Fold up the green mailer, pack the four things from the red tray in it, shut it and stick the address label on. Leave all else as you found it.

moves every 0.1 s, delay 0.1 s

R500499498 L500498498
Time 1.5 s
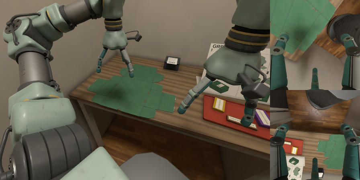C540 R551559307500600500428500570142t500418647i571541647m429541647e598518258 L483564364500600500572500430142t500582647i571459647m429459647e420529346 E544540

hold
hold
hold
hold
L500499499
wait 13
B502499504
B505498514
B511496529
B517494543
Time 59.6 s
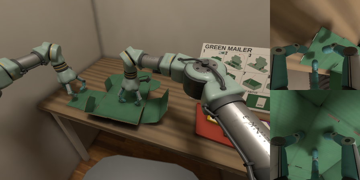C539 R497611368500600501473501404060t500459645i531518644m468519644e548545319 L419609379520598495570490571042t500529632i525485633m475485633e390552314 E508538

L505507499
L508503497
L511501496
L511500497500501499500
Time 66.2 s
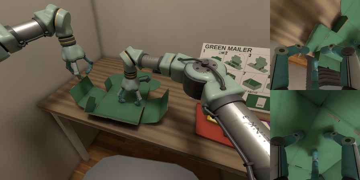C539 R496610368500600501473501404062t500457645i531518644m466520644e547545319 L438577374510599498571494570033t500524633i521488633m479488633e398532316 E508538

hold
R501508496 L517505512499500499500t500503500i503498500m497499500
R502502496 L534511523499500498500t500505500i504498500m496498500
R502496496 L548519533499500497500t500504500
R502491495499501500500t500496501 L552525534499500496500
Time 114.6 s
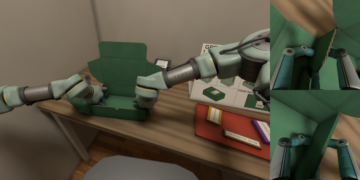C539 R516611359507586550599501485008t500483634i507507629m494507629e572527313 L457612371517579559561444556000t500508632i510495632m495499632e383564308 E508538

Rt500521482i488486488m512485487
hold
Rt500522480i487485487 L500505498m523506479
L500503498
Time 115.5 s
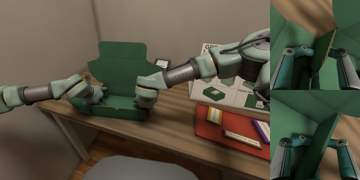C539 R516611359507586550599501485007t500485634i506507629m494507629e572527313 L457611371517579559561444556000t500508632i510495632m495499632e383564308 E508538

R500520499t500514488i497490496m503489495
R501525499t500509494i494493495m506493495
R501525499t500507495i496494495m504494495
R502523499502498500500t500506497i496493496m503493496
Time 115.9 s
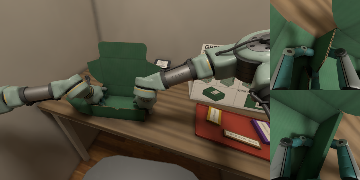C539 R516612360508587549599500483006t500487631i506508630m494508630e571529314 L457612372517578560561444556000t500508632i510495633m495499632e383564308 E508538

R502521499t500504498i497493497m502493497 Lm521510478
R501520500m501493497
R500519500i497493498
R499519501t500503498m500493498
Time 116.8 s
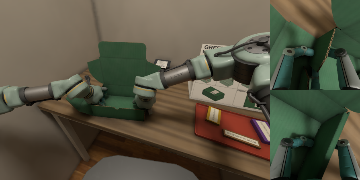C539 R515613360507588547599501485008t500488631i508511630m495511630e571530315 L457611372517578560561444556000t500508632i510495633m495499632e383564309 E508538

Rm498500499
hold
Rm498498500
Rm497498500
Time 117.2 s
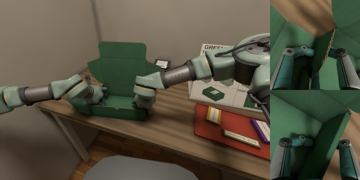C539 R514613360505588547599502486014t500485631i509513630m494513630e571530315 L457611372517578560561444556000t500508632i510495633m495499632e383564309 E508538

R502517501t500496500i504498500m493499500
R503512500t500493501i510501502m487502501
R505506500i512501503m485502503
R506500499t500496501i512500503m484502504
R507491499504502498500t500496501i511499502m483502505
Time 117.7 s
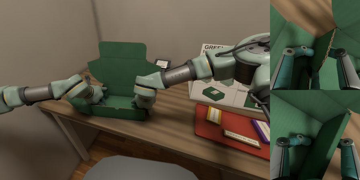C539 R514613360505588547599501486023t500480631i516514631m489514628e572530314 L457611372517578560561444556000t500508632i510495633m495499632e383564308 E508538

R506474499498501499500i503499501m483501505
R505455498491501501500t500499501i498499500m485498504
R502443496484500503500m498498501
R498444490480500504500t500501500i497499500m503501499
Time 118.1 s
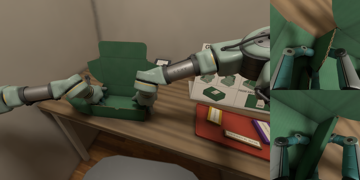C539 R516607359507589545599499485038t500476633i523512633m472513634e573525312 L457611371517578560561444556000t500508632i510495633m495499632e383564307 E508538

R493461486477500504500i499500500m504502500
R489479484476500504500t500503498i496498498m503501498
R487493483476500504500t500501500i499500500m504499500
R486498484477500504500t500500501m505498499
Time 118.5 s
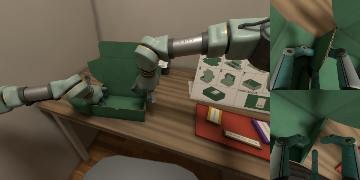C539 R515592355504598521599500485034t500477632i520512632m474514633e573519309 L457611371517578560561444556000t500508632i510495633m495499632e383564308 E508538

R490499488484500503500t500499501m504498500
R495499493t500500499i498499499m502499499 Li477515478
Rt500499500i501500500m502499500
Ri501500500
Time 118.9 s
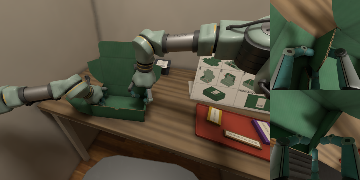C539 R511592350500600500599500485030t500478632i519511632m479512632e569521311 L457611371517578560561444556000t500508632i510495633m495499632e383564307 E508538

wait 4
R502500499
hold
R502500499
hold
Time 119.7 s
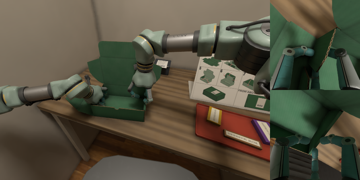C539 R511592350500600500599500485030t500477633i520511632m480511632e569521311 L457611371517578560561444556000t500508632i510495633m495499632e383564307 E508538

hold
R501504499 Lt500491494i487508490m512506490
R500509499 Lt500499500i499500500m501500500
R501513499 L500502499t500502500i501499500m499499500
R500514499 Lt500501500i501500500m500500499
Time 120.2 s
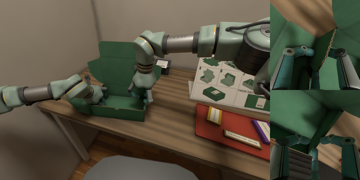C539 R511594350500600500599500485030t500477633i520511632m480511632e569522311 L457611371517578560561444556001t500508632i510495633m494499632e383564307 E508538

R501515499 L500502499t500501499i501499500m499500500
R501518498m499501502
Ri500501503 Lt500508500i508495500m489493500
R501516499m499502505 Lt500516501i517490499m480487500
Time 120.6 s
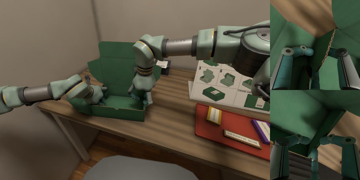C539 R511596350500600501599500485029t500477633i520510629m481510629e569524312 L457611372517578560561444556005t500510632i512494633m493498632e383564308 E508538

R500516499i500503505 Lt500516501i514492499m477484499
Ri500503506 Lt500510501i507496500m478484501
Rm498503507 Lt500504500i501499500m481485503
Ri500503507 Lm483485504
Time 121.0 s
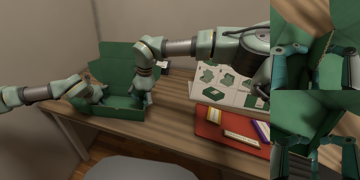C539 R511596351500600501599500485029t500477633i520510629m481510629e569524313 L457610372518577561561443555036t500527633i525486632m480491627e383564308 E508538

Ri500504508m498503508 Li499500500m485486505
Rm497503509 Lm486486506
Ri501504508 Lm488486507
R502517498m497503508 Lm489486507
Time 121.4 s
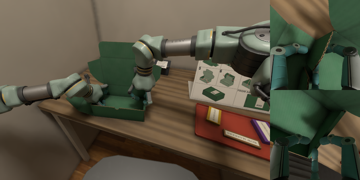C539 R511596351500600501599500485029t500477633i519511631m481511630e568524313 L457610373518578560560443555041t500528633i525486632m474488628e383564308 E508538

R502514498i502504507m496504508 Lm490486507
R503512498 L501509498m491487507
R503512498
Ri503505506 Lm492487505
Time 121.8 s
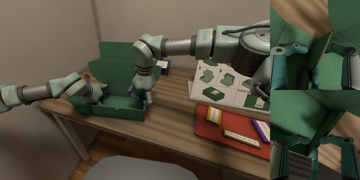C539 R511595351500600501599500485029t500477633i519511633m481511632e568523313 L457609372519578560560443556042t500528633i525486632m473486632e383564308 E508538

Rm495505507 Lm493487505
L500507497t500502499i502499500m492486504
Rm494505506 L498495490
Ri503506505 L495482482t500502500
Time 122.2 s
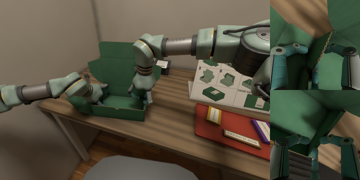C539 R511595351500600501599500485028t500477633i519511633m482511633e569523313 L457609372519578560560443556043t500529633i525486632m473486634e383564308 E508538

R503513498i504506505m493505506 L493469475m493488502
L493458476t500503502i504498503m493494502
Rm493505506 L494449490501501501500t500506507i508496509m497504505e493473492
Ri505505505 L492443506500503502500t500507507i507496508m500506504
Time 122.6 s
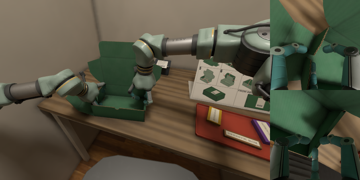C539 R511595350500600501599500485029t500477633i519512633m481512633e569523312 L455601365518578560561443555055t500531633i527484633m466473637e380559304 E508538

L481443519499506503500m502507503
Rm492504506 L468449524498508505500m503504500
R502513498499500500500i506506505 L453462522497511506500
L442475517497514507500
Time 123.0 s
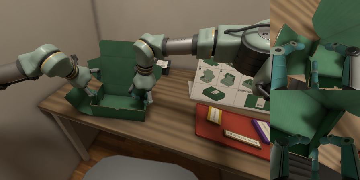C539 R511595350500600501599500485029t500477633i519511633m481512633e569523312 L449583369518579559565446552062t500538640i534480641m465480642e378550302 E508538

Ri506506505m491505506 L436489512497518508500t500501501
L436499508497520509500
Ri506506505 L441508505497522509500
Ri507506505 L448515503497522509500
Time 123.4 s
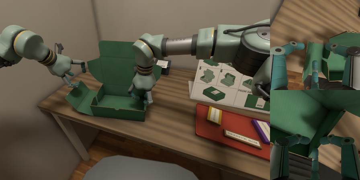C539 R511595350501600501599500485029t500477633i519512632m481512632e569523312 L429578374522583552578453541062t500539641i534480641m466480641e372549293 E508538

Rm490504507 L456522501497522509500
L463527501498523509500
L472531500498523508500
Rm489504507 L482535500498523507500
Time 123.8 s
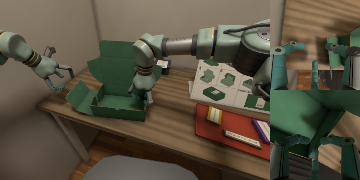C539 R511595350501600501599500485029t500477633i519512632m481512632e569523312 L413584375526587543591463521062t500539641i534480641m466480641e369551288 E508538

Ri508506506 L493536500498523506500
L502536500498523506500
L512538499498521505500
Rm488504508 L517537498499518504500
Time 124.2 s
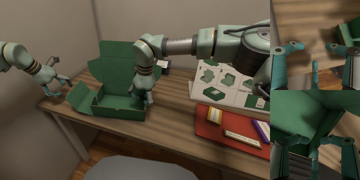C539 R511595350501600501599500485029t500477633i519512632m481512632e569523312 L409596374530590533595470496062t500539641i534480641m466480641e369554289 E508538

L515527498
Ri509506506m487504508 L508514499
hold
hold
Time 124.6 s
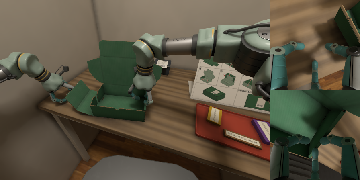C539 R511595350501600501599500485029t500477633i519512632m481512632e569523312 L413607374531591527594473481062t500539641i534480641m466480641e371557292 E508538

hold
Rm486504508
hold
Ri510506507 L502498500500501500500
Rm485504508
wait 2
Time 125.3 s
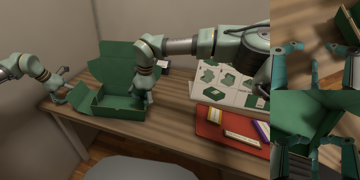C539 R511595350501600501599500485029t500477633i519511632m481512632e569523312 L413607374532591527594473481062t500539641i534480641m466480641e371557292 E508538

Ri511506507 L497490501500499500500
Rm484504509 L493481501499499500500e502489502
Ri511507507 L493473500e501488501
Rm484505509 L496473497499499500500
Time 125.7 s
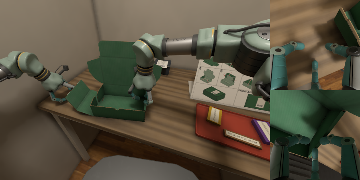C539 R511595350501600501599500485029t500477633i519511632m481511632e569523312 L412604374532591527594473481062t500539641i534480641m466480641e371556292 E508538

R503512498i511507507 L504485494
Ri511507507m484505509 L512499492499499500500
L526504492499500497500
Rm484506509 L538501493499500494500
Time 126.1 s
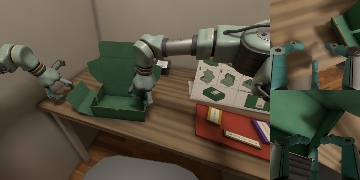C539 R511595350501600501599500485030t500477633i520512632m480511632e569523312 L412599373532591527594472482062t500539641i534480641m466480641e371554291 E508538

L546494494499501492500
Rm484506509 L548490494499501493500
Rm483507509 L544485494499501495500
L541480494
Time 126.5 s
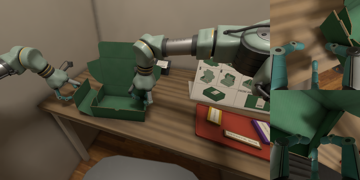C539 R511595350501600501599500485030t500477633i520512632m480511632e569523312 L426599371538589525592465482062t500539641i534480641m466480641e372555294 E508538

L538479495t500501500
L537482495t500502500
Ri511506507m483507509 L536488495
Rm483507509 L535493495t500503500
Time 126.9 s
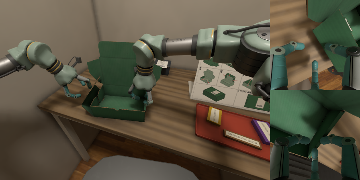C539 R511595350501600501599500485030t500477633i520512632m480511632e569523312 L439593369540588525591463482061t500537641i534480641m466480641e375553298 E508538

L534498495
Rm483508509 L533501495500500499500t500503501
L530506496500501497500
L525508497500501495500e505504506
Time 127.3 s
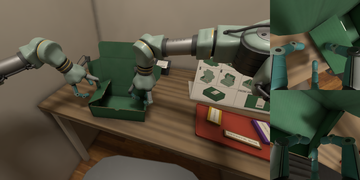C539 R511595350501600501599500485030t500477633i520512632m480511632e569523312 L450591367541588525591463482063t500539640i534480641m466480641e379552303 E508538

L517507498500501495500e503505504
Le501502501
Ri511505508 L504501499
hold
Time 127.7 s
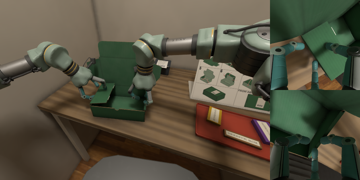C539 R511595350501600501599500485030t500477633i520512632m480511632e569523312 L456593367545586524589458481063t500540641i534480641m466480641e380553304 E508538

Rm482509509
Lt500499500m500501500
L501504499500499504500
L502513498501498510500
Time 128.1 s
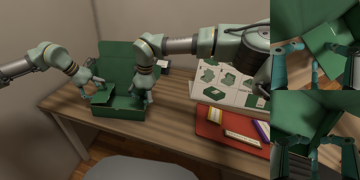C539 R511594351501600501599500485030t500477633i520512633m480511632e569523312 L456593366545586524589458481064t500540641i534480641m466480641e380552304 E508538

L503520498501497516500
Rm482510509 L504523498502496520500
Ri511505507 L503521498503496522500t500497499i499501500m501501500
L503520498503497522500t500494498i493504498m507504498
